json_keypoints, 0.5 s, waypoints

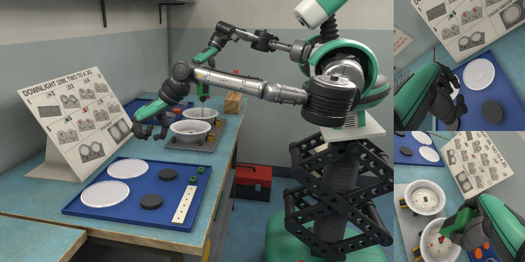R 536 15 986, -1 1 -100, 76 65 0, 35, tips 15 22 124, 20 72 125, 4 72 126, -13 69 122, -28 68 109. L 583 466 904, -1 0 -100, -98 -19 0, 5, tips 17 -33 106, 18 -61 108, 7 -44 74, -10 -40 66, -21 -39 60. Base. Camera 279 1168 1229, 22 -91 -36, -97 -24 0
{"right": {"points": [536.3, 13.9, 1106.2, 514.5, -3.2, 986.2, 556.6, 32.8, 986.2], "thumb": [14.7, 21.6, 124.1], "index": [20.3, 71.9, 125.3], "middle": [3.7, 72.2, 125.6], "ring": [-12.6, 69.0, 122.0], "little": [-27.9, 67.8, 109.2]}, "left": {"points": [584.0, 465.9, 1024.3, 571.2, 463.8, 904.3, 595.6, 468.4, 904.2], "thumb": [17.2, -32.6, 106.2], "index": [18.2, -61.2, 107.7], "middle": [6.6, -43.6, 74.0], "ring": [-9.7, -39.9, 66.2], "little": [-21.0, -39.4, 59.5]}, "base": [0.0, 0.0, 0.000]}

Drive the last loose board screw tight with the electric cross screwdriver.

{"right": {"points": [537.2, 13.5, 1102.8, 521.0, 1.4, 982.8, 551.8, 27.4, 982.8], "thumb": [17.3, 66.7, 104.1], "index": [20.0, 45.0, 116.3], "middle": [5.0, 56.9, 120.3], "ring": [-11.6, 62.7, 120.0], "little": [-27.9, 67.7, 109.2]}, "left": {"points": [583.7, 465.8, 1024.5, 570.7, 463.6, 904.6, 595.6, 468.4, 904.5], "thumb": [17.3, -32.5, 106.3], "index": [18.2, -61.1, 107.6], "middle": [6.6, -43.7, 74.2], "ring": [-9.8, -39.8, 65.6], "little": [-21.6, -39.0, 59.6]}, "base": [0.0, -0.1, 0.000]}
